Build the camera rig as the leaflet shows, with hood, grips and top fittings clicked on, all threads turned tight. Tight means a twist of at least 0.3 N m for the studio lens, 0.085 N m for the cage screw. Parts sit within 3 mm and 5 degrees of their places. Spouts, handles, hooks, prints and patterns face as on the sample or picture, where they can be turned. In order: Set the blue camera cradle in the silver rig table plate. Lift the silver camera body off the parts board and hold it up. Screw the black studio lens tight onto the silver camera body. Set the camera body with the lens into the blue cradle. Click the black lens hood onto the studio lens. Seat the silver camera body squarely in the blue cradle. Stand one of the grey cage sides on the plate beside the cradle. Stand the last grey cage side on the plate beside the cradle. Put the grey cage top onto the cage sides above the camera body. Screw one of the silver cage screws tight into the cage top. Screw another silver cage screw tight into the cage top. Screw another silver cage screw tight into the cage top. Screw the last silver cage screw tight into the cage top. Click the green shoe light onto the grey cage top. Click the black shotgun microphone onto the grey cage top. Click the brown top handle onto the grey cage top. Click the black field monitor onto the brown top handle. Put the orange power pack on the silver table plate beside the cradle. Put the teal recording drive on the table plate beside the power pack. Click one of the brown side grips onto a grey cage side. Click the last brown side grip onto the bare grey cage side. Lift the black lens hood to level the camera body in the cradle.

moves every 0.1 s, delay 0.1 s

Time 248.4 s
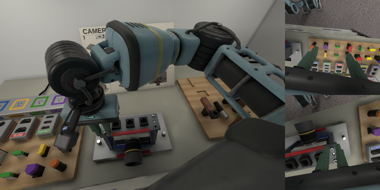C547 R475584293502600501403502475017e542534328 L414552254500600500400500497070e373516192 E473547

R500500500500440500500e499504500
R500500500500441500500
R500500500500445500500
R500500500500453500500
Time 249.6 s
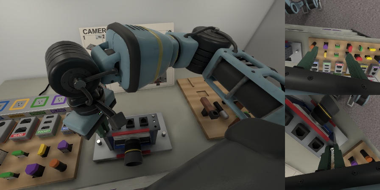C547 R475584293502600501463502407009e542537328 L414552254500600500400500497070e373517192 E473547

R500500500500559500500
R500500500500560500500e502492500
R500500500500560500500
R499500500500560500500
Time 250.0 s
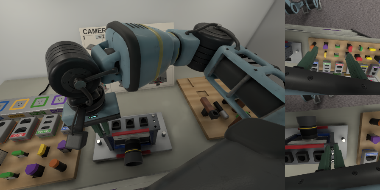C547 R475584293502600501402502479008e542535328 L414552254500600500400500497070e373517192 E473547

R499500500500560500500
R499500500500560500500
R499500500500560500500e500492499
R499500500500560500500
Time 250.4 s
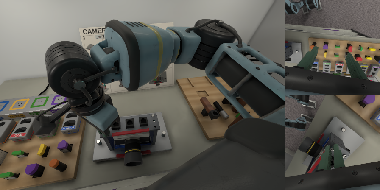C547 R475584293502600502415501553008e542533327 L414552254500600500400500497070e373517192 E473547

R499500500500561500500
R499500500500561500500
R499500500500560500500
R499500500500559500500e501492500
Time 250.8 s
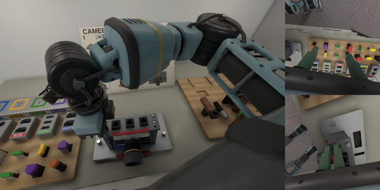C547 R475584293502600501500499600008e542530327 L414552254500600500400500497070e373517192 E473547

R498500500500560500500
R498500500500560500500
R499500500500560500500e501489498
R499500500501560501500
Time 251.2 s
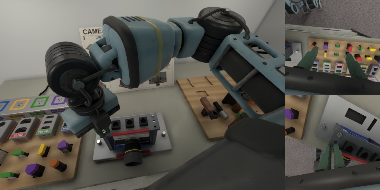C547 R475584293503600501577497564008e543527327 L414552254500600500400500497070e373517192 E473547

R498500500501560500500
R498500500500559500500
R499500500500554501500
R499500500500542501500
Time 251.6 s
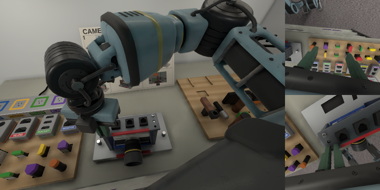C547 R475584293502600502598498481008e543523326 L414552254500600500400500497070e373517192 E473547

R499500500500509500500
R499500500500473500510
R499500500500451500509
R500500500500442500500e499506501
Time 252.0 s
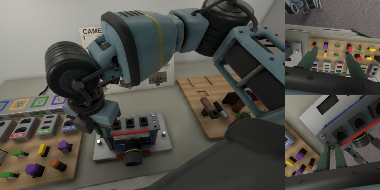C547 R475584293502600502599498484018e543522326 L414552254500600500400500497070e373517192 E473547

R500500500500441500500
R500499500500440500500
R500500500500440500500
R500500500500440500500
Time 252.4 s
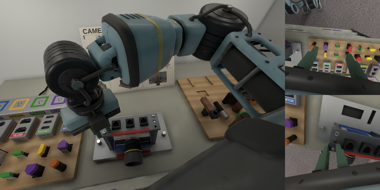C547 R475583293502600502575497566017e543526326 L414552254500600500400500497070e373516192 E473547

R500500500500440500500e501506501
R500500501500440500500
R500500501500440500500
R500500500499441500500
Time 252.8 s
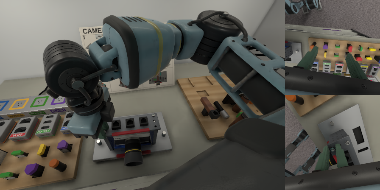C547 R475583293502600502495498600017e542529327 L414552254500600500400500497070e373516192 E473547

R500500500499440500500e501504501
R500500500500439500500
R500500500500440500500
R500500500500440500500
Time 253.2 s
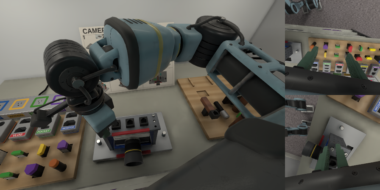C547 R475583293502600502427501568017e542531327 L414552254500600500400500497070e373516192 E473547

R500500500500440500500
R500500500500440500500e499504500
R500500500500440500500
R501500500500440500500
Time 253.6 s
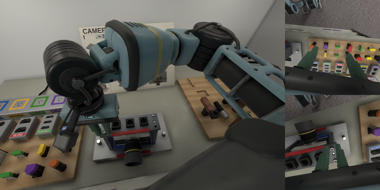C547 R474583293502600502403502475017e542535327 L414552254500600500400500497070e373517192 E473547

R501501500500440500500e502504501
R500500500500441500500
R500500500500445500500
R500500500500453500500
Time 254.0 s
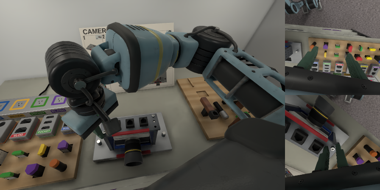C547 R475584293502600502457502410017e542537328 L414552254500600500400500497070e373517192 E473547

R500500500500472500500
hold
hold
R500500500500500500500
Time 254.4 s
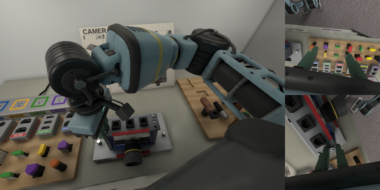C547 R475584293502600502490502401017e542538328 L414552254500600500400500497070e373517192 E473547

hold
R500500500500503500483
R500500500500519500500
R500500501500537500500e501494500
R500500501500550500500
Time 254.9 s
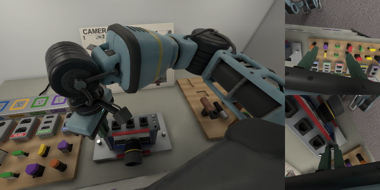C547 R475584293502600502471502404008e542538328 L414552254500600500400500497070e373517192 E473547

R500500500500557500500
R500500500500560500500
R500500500500560500500
R499500500500560500500
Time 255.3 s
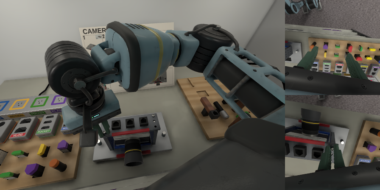C547 R475584293502600502415503447008e542536328 L414552254500600500400500497070e373517192 E473547

R499500500500560500500e501494500
R499500500500560500500
R499500500500560500500
R499500500500560500500e502493500
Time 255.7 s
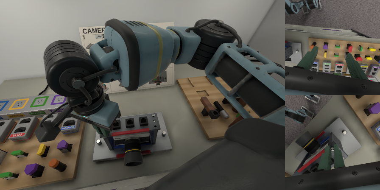C547 R475583293502600502406502533008e542533327 L414552254500600500400500497070e373516192 E473547

R499500500500560501500
R499500500500560501500
R499500500500560500500
R499500500500560500500e501491499
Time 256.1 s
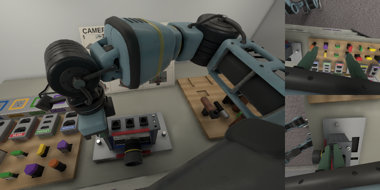C547 R475583293502600501477499597008e543530327 L414551254500600500400500497070e373516192 E473547

R499500500500560500500
R499500500500560500500
R499500500500560500500
R499500500500559500500
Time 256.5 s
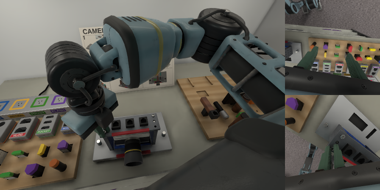C547 R475584293502600501561498579008e543528327 L414552254500600500400500497070e373517192 E473547

R499500500500560500500e501489498
R499500500500561500500
R499500500500560500500
R499500500500554500500
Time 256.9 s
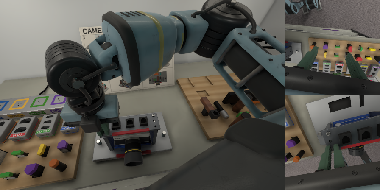C547 R475583293502600501600498502008e543524326 L414552254500600500400500497070e373516192 E473547

R499500499500542500500
R499500499500509500500
R499500500500473500510
R499500500500451500509e499505501
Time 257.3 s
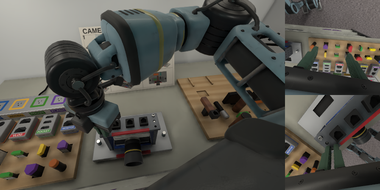C547 R475583293502600501594498467011e543522325 L414552254500600500400500497070e373516192 E473547

R500500500500443500500
R500500500500441500500
R500500500500440500500
R500500500500439501500
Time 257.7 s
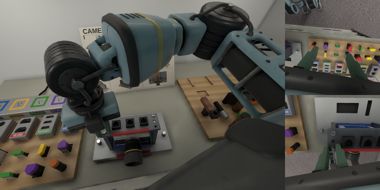C547 R475584293502600502592497538017e543525326 L414552254500600500400500497070e373516192 E473547

R500500500500440500500e502506502
R500500500500440500500
R500500500500440500500
R500500500500440500500
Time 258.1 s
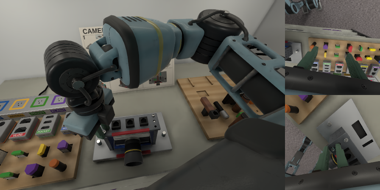C547 R474583293502600502517498598017e543528327 L414552254500600500400500497070e373516192 E473547

R501500500500440500500e501504501
R500500500500440500500
R500500500500440500500
R500500500500440500500
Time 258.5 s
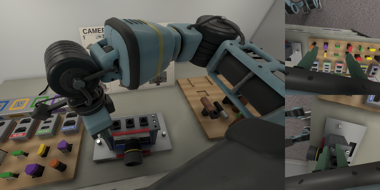C547 R475583293502600502435500576017e542531327 L414552254500600500400500497070e373516192 E473547

R500500501500440500500
R500500500500440500500e499504500
R500500500500440500500
R500500500500441500500
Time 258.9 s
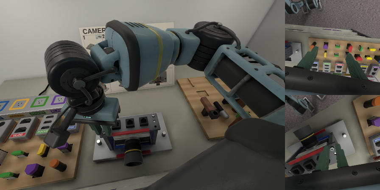C547 R474584293502600502400502496017e542534327 L414552254500600500400500497070e373517192 E473547

R500500500500440500500
R500500500500440500500e499503500
R500500500500441500500
R500500500500445500500
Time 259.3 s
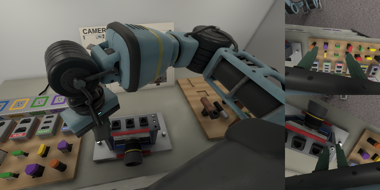C547 R475583293502600501431502427017e542536328 L414552254500600500400500497070e373517192 E473547

R500500500500453500500
R500500500500472500500
R500500500
hold
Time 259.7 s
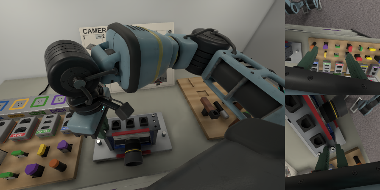C547 R474583293502600501490502400017e542538328 L414552254500600500400500497070e373516192 E473547

hold
R500500500500514500483
R500500500500529500500e501494500
R500500500500543500500
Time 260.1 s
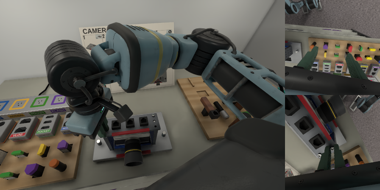C547 R474583292502600501477502403009e542538328 L414552254500600500400500497070e373516192 E473547

R500500500500552500500
R500500500500556500500
R500500500500556500500
R500500500500557500500
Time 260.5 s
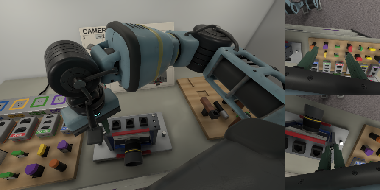C547 R475583293502600502416502446009e542536328 L414552254500600500400500497070e373516192 E473547

R500500500500557500500e502492500
R500500500500557500500
R499500499500557500500
R499500499500557500500
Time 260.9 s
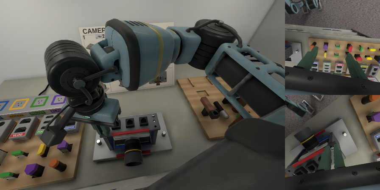C547 R475583293502600502404502527009e542533327 L414552254500600500400500497070e373516192 E473547

R499500499500557500500
R499500500500556501500
R499500500500556501500
R499500500500557500500e501490499
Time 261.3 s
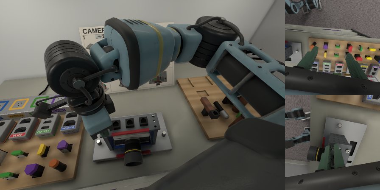C547 R475583293502600502455500589009e542532327 L414552254500600500400500497070e373516192 E473547

R498500500500556500500
R498500500500547500500
R498500500500534501500
R499500500500507501500
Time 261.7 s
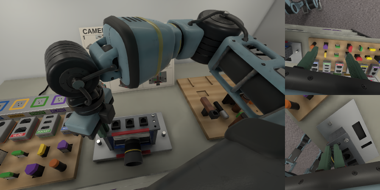C547 R475584293503600501522498598009e543529327 L414552254500600500400500497070e373516192 E473547

R499500500500479501510
R498500500500458500509
R498500500500446500500
R500500500500442500500e500506501
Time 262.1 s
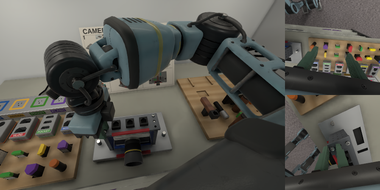C547 R474584293502600501492499600019e542530327 L414552254500600500400500497070e373516192 E473547

R501500501500442501500
R500500501500443501500
R500500500500443500500e499503500
R500500500500443500500
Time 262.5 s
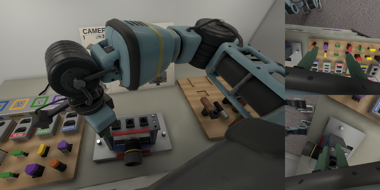C547 R474583293502600502420500560018e542533327 L414552254500600500400500497070e373516192 E473547

R500500500500442500500
R500501500500442500500
R500500500500442500500
R500500500500442500500e499504500
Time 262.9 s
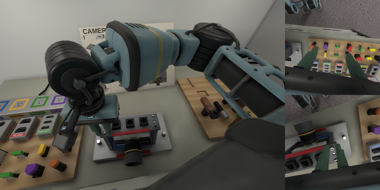C547 R474584293502600501402502479018e542535328 L414552254500600500400500497070e373516192 E473547

R500500500500443500500
R500500500500443500500
R500500500500444500500e499503500
R500500500500452500500
